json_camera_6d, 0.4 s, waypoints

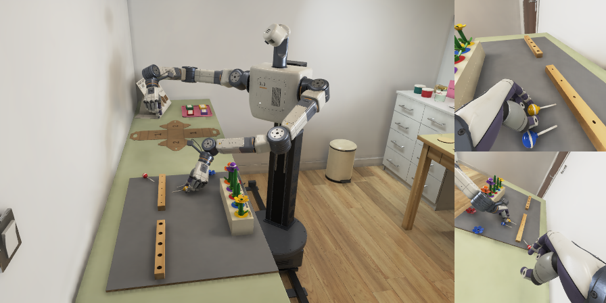R -346 -191 1713, 19 90 39, -4 41 -91, 17, tips 15 24 125, 15 70 125, 6 43 74, -10 40 66, -21 39 60. L -183 169 1525, -58 77 27, -18 -44 88, 12, tips 15 -26 124, 15 -63 125, 6 -44 73, -10 -40 65, -21 -39 58. Base. Camera 806, 1 -91 -41
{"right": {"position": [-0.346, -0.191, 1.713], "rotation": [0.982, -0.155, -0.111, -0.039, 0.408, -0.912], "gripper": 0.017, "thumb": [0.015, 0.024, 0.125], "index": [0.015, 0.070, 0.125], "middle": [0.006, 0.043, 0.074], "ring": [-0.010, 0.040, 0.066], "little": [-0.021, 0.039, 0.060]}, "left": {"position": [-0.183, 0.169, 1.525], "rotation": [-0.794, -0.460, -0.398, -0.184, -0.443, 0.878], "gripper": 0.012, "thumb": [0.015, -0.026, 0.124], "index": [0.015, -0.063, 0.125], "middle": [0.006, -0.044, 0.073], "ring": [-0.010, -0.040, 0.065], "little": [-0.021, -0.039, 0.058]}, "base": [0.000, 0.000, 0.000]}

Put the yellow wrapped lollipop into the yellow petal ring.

{"right": {"position": [-0.346, -0.191, 1.713], "rotation": [0.982, -0.156, -0.110, -0.038, 0.407, -0.913], "gripper": 0.018, "thumb": [0.015, 0.024, 0.125], "index": [0.015, 0.070, 0.125], "middle": [0.006, 0.043, 0.074], "ring": [-0.010, 0.040, 0.065], "little": [-0.022, 0.040, 0.059]}, "left": {"position": [-0.183, 0.158, 1.521], "rotation": [-0.801, -0.459, -0.385, -0.166, -0.447, 0.879], "gripper": 0.000, "thumb": [0.016, -0.036, 0.122], "index": [0.016, -0.054, 0.124], "middle": [0.006, -0.044, 0.069], "ring": [-0.010, -0.040, 0.060], "little": [-0.020, -0.039, 0.054]}, "base": [0.000, 0.000, 0.000]}
